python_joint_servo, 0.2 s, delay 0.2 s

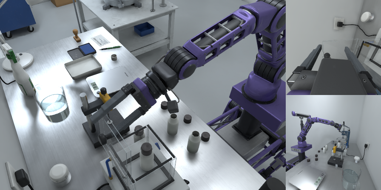R joints -8 28 -6 73 -3 12 97, 794 38 347, 92 1 -39, -39 1 -92, 80. Torso joints 87. Camera 896 394 804, -36 -61 -70, -84 54 -3
arm.servo_j([-0.134, 0.488, -0.104, 1.266, -0.057, 0.216, 1.700])
arm.gripper.move(0.080)
torso.move(0.087)

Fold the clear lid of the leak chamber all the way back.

arm.servo_j([-0.083, 0.644, -0.048, 0.917, -0.024, 0.571, 1.653])
arm.gripper.move(0.076)
